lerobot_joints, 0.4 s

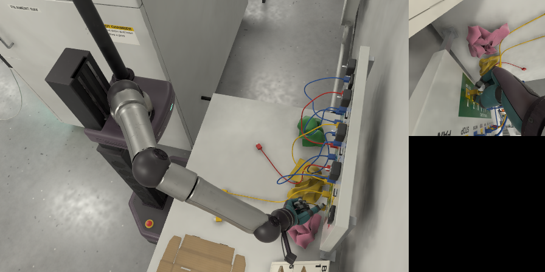R joints 48 75 42 61 14 48 109, 726 -138 205, 78 62 -10, -29 21 -93, 0, tips 10 37 124, 17 57 126, 7 45 63, -10 43 56, -22 41 51. Torso joints 806. Base. Camera 635 -531 1276, -27 45 -85, 94 30 -14
{"j1.pos": 47.8, "j2.pos": 74.5, "j3.pos": 41.7, "j4.pos": 61.4, "j5.pos": 13.5, "j6.pos": 48.4, "j7.pos": 108.6, "grip.pos": 0, "thumb_x.pos": 9.7, "thumb_y.pos": 36.9, "thumb_z.pos": 123.7, "index_x.pos": 17.4, "index_y.pos": 56.7, "index_z.pos": 126.1, "middle_x.pos": 6.7, "middle_y.pos": 45.4, "middle_z.pos": 62.6, "ring_x.pos": -10.0, "ring_y.pos": 42.9, "ring_z.pos": 56.0, "little_x.pos": -21.7, "little_y.pos": 41.4, "little_z.pos": 51.3, "t1.pos": 806.1, "forward.pos": 0.0, "left.pos": 0.0, "turn_left.pos": 0.0}

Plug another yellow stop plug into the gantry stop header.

{"j1.pos": 47.9, "j2.pos": 75.4, "j3.pos": 42.1, "j4.pos": 60.3, "j5.pos": 14.1, "j6.pos": 48.9, "j7.pos": 108.3, "grip.pos": 0, "thumb_x.pos": 16.2, "thumb_y.pos": 51.2, "thumb_z.pos": 119.3, "index_x.pos": 19.0, "index_y.pos": 39.9, "index_z.pos": 119.9, "middle_x.pos": 6.7, "middle_y.pos": 45.5, "middle_z.pos": 62.6, "ring_x.pos": -10.1, "ring_y.pos": 43.2, "ring_z.pos": 55.8, "little_x.pos": -21.0, "little_y.pos": 40.5, "little_z.pos": 52.0, "t1.pos": 806.1, "forward.pos": 0.0, "left.pos": 0.0, "turn_left.pos": 0.0}
